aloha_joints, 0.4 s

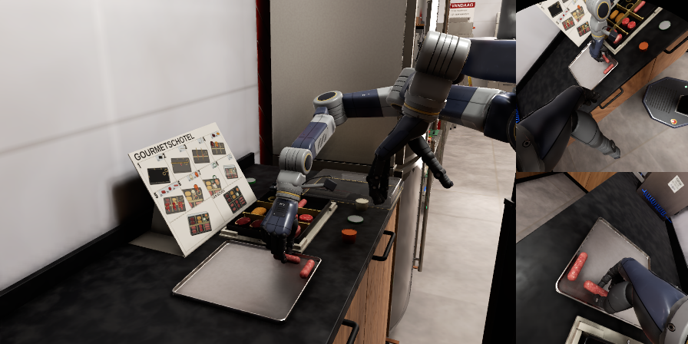R joints 31 78 -106 84 79 -43 -1, 507 -43 22, -6 -9 -99, 54 83 -11, 5, tips 15 32 124, 16 62 125, 6 44 74, -10 40 66, -22 39 59. L joints -61 97 58 125 -100 -114 -100, 304 185 272, -30 22 -93, -76 53 37, 96, tips 15 12 123, 21 -106 124, 4 -106 125, -13 -107 122, -28 -104 102. Torso joints 671. Base. Camera 624 888 549, -5 -95 -31, -100 7 -3
[-1.070, 1.698, 1.015, 2.186, -1.739, -1.985, -1.742, 1.00, 0.015, 0.012, 0.123, 0.021, -0.106, 0.124, 0.004, -0.106, 0.125, -0.013, -0.107, 0.122, -0.028, -0.104, 0.102, 0.539, 1.355, -1.843, 1.462, 1.386, -0.744, -0.021, 0.05, 0.015, 0.032, 0.124, 0.016, 0.062, 0.125, 0.006, 0.044, 0.074, -0.010, 0.040, 0.066, -0.022, 0.039, 0.059, 0.671, 0.000, 0.000, 0.000]

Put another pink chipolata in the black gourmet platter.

[-1.070, 1.700, 1.012, 2.185, -1.742, -1.987, -1.743, 1.00, 0.015, 0.012, 0.123, 0.021, -0.106, 0.124, 0.004, -0.106, 0.125, -0.013, -0.107, 0.122, -0.028, -0.104, 0.102, 0.552, 1.415, -1.827, 1.517, 1.388, -0.768, 0.050, 0.00, 0.016, 0.042, 0.122, 0.017, 0.051, 0.122, 0.007, 0.044, 0.069, -0.010, 0.040, 0.061, -0.020, 0.040, 0.055, 0.670, 0.000, 0.000, 0.000]
